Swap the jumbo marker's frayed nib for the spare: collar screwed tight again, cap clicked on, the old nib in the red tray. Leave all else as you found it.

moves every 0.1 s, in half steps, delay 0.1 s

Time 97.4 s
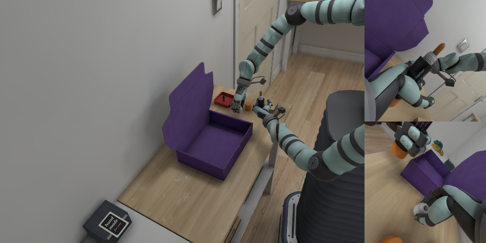C542 R544725511500600501440500420022t513522604i517556605m503556605e604628538 L567706499538495592592495462001t505484604i516470561m505471560e589681384

R506400491499416498500
R505400489498410497500
R507402485498408497500
R510406483498410497500
R515414480498410497500
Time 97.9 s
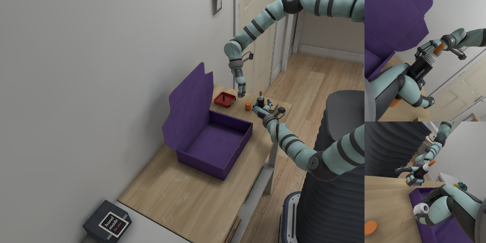C542 R545699509501600500512499401022t513522604i517556605m503556605e598613533 L567706499538495592592495462001t505484604i516470561m505471560e589681384

R519422475498408497500
R520428469498408497500
R525438466496410498500
R530452460495410496500
R534464454495408496500
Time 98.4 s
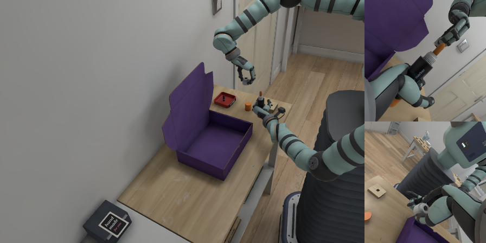C542 R550678501503600498588497452022t513522604i517556605m503556605e589599517 L567706499538495592592495462001t505484604i516470561m505471560e589681384

R540478448496410498500
R545494442494412499500e490458446
R539510451494430499500e488478455
R526520470497460499500
R513518486500484500500
